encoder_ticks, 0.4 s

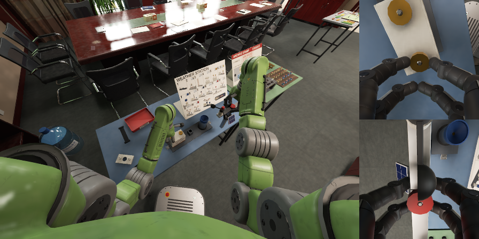R joints 6 12 83 18 120 149 75, 575 -246 274, 0 0 -100, 78 63 0, 16, tips 19 -15 145, 18 17 146, -18 17 145, -18 -16 145. L joints -15 -13 40 92 105 165 137, 426 104 119, 0 0 -100, -95 -30 0, 23, tips 18 20 147, 18 -19 147, -18 -8 143, -18 6 143. Torso joints 749. Base. Camera 105 7 804, 56 6 -83, 10 -99 0
2112,2185,2991,2253,3408,3738,2899,16,19,-15,145,18,17,146,-18,17,145,-18,-16,145,1875,1901,2499,3093,3238,3927,3611,23,18,20,147,18,-19,147,-18,-8,143,-18,6,143,749,0,0,2048

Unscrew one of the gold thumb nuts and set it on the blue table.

2112,2185,2993,2251,3407,3739,2897,2,19,22,120,18,-37,98,-18,-36,101,-18,36,102,1879,1892,2538,3049,3287,3875,3434,33,18,25,146,18,-24,146,-18,-18,144,-18,16,144,749,0,0,2048
